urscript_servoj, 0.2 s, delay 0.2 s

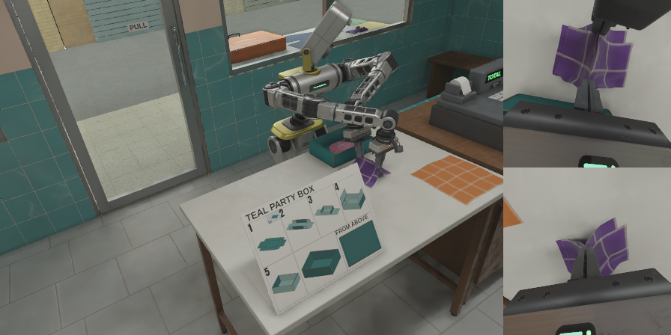R joints 96 3 -104 39 -71 92 34, 567 -67 909, -12 0 -99, 3 -100 0, 2. L joints 112 -3 -115 82 101 -66 82, 468 -70 912, 26 0 -97, 2 -100 0, 2. Torso joints 348. Base. Camera 1422 -1055 1732, -76 37 -54, 50 86 -10
servoj([1.6831, 0.0461, -1.8234, 0.6861, -1.2399, 1.6080, 0.5891]) # right
rq_move(249) # right
servoj([1.9602, -0.0521, -2.0061, 1.4372, 1.7700, -1.1597, 1.4366]) # left
rq_move(251) # left
set_torso([0.348])
set_base([0.000, 0.000, 0.0000])

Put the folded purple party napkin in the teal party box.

servoj([1.7728, 0.0387, -1.7928, 0.6610, -1.2109, 1.7061, 0.5919]) # right
rq_move(251) # right
servoj([2.0556, -0.0261, -1.9405, 1.4253, 1.8601, -1.2462, 1.3724]) # left
rq_move(254) # left
set_base([0.000, 0.000, -0.0001])
